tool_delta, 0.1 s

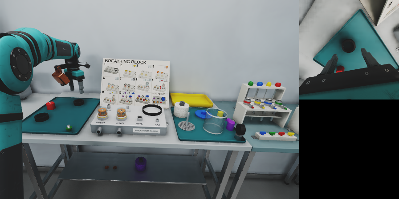R -415 340 841, 0 100 -1, 87 -1 -50, 73. Camera 436, 2 41 91, 100 -4 0

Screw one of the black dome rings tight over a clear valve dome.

R500498535501500500500
